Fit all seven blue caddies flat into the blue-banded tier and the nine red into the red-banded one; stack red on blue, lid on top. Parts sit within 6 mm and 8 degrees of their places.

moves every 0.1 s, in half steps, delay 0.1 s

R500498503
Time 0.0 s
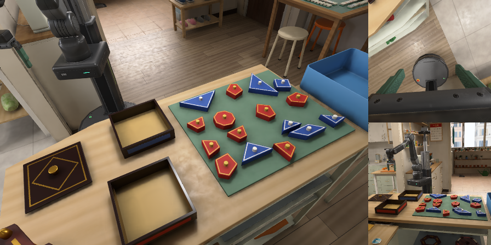C546 R337596424500600500400500493110e342497507

B500502501
B502506502
R501500501 B504512504
B505518506
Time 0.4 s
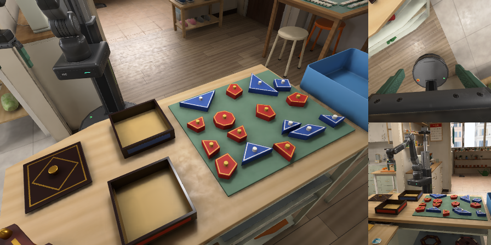C546 R340596424500600500400500493110e344497506

B506525508
B508531510
B509536512
B511540514
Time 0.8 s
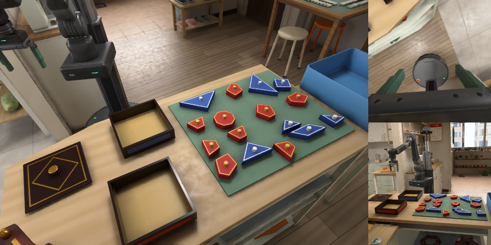C546 R357596421500600500401500490110e359497504

B512545515
B513550516
B514554518
B515558520
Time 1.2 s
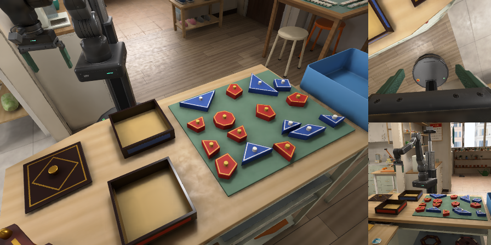C546 R386596419500600500401500485110e384497502

B515561521
B516564521
B517566522
B517567523
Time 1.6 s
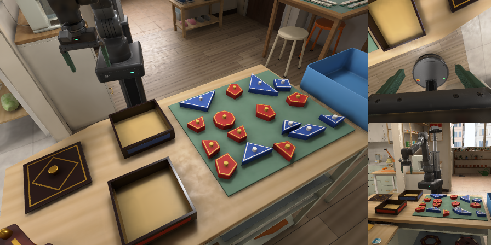C546 R423596417500600500402500478110e415497500

B517569523
B517570523
B517570523
B517569523
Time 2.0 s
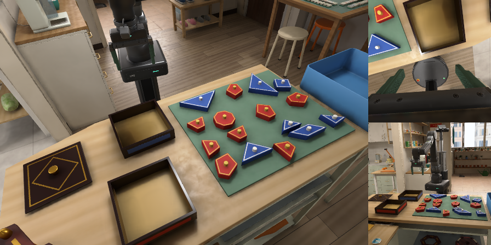C546 R464596419500600500404500471110e450497501

B517568523
B517567523
B517565522
B516562521
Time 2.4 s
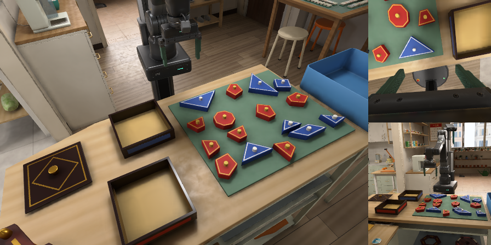C546 R504596423500600500407500465110e484497504

B515559520
B514556518
B513552517
B512547516
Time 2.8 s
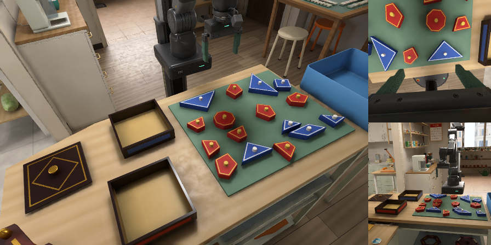C546 R536596429500600500409500459110e512497508

B511542515
B510538513
B509533511
B507527509
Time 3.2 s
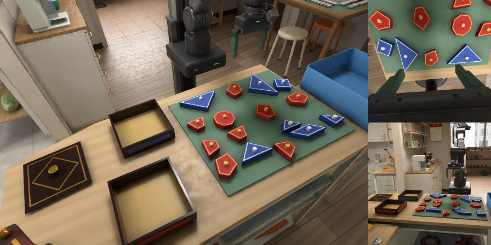C546 R559596434500600500410500455110e531497512

B506521507
B504515505
B502509503
hold
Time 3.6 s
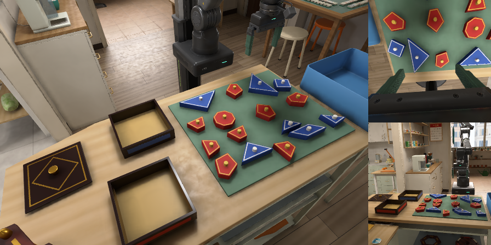C546 R568596436500600500411500454110e539497514

hold
hold
hold
hold
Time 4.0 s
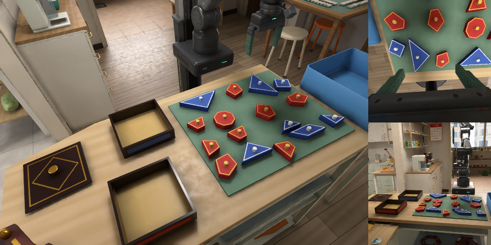C546 R567596436500600500411500454110e539497514

R507504496500502500460
R517510489500506500460
R537522475500512500460
R556532462500516500500
R568542453500520500460
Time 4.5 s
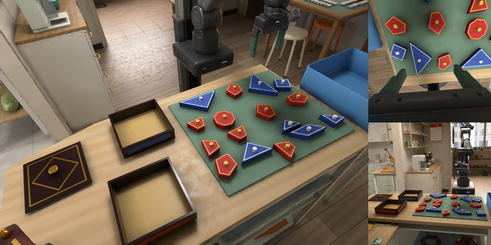C546 R573600432500600500408500460081e545500506

R571544450499522499460
R573544451499522499460
R573542451499522499460
R573544451500522500477
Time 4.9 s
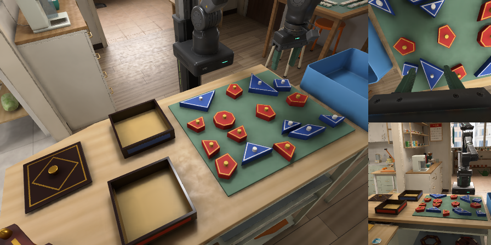C546 R590610421500600500403500476039e557509493

R573544451500522500500
R571542450499522499500
R571542450499522499500
R571544453499522499500
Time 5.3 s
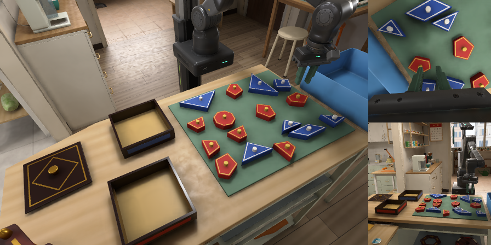C546 R606620409500600501400500493026e570522481

R573544451499522499500
R571542450499522499500
R570542451499522499500
R558536460499518499500
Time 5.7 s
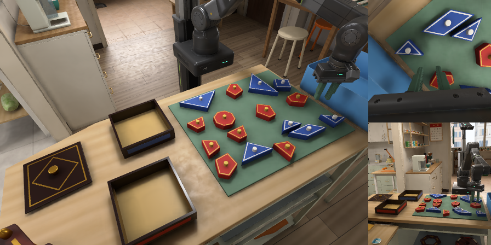C546 R622630398500600500400500510026e581539472

R546528469499514499500
R529516481499510499500
R514508489
R506502494500502500500
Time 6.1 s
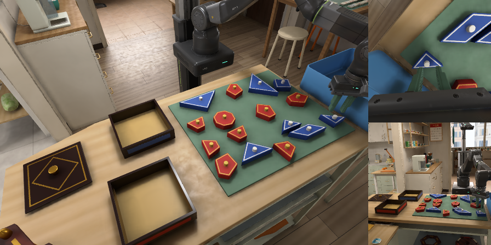C546 R631635392500600500402500519026e586548468

hold
hold
hold
hold
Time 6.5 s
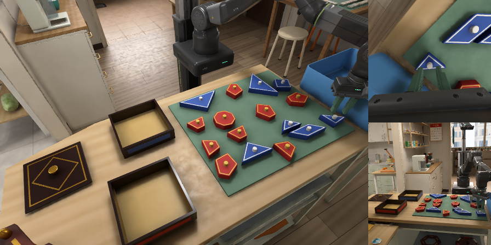C546 R632636391500600500402500520026e586550467

hold
R497496503
hold
R496496501
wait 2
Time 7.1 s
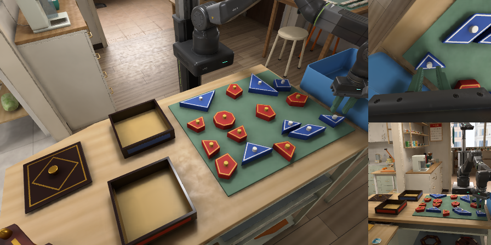C546 R632635391500600500402500520026e586550468

R499506501
R499514501
R499526501
R499532501499500499500
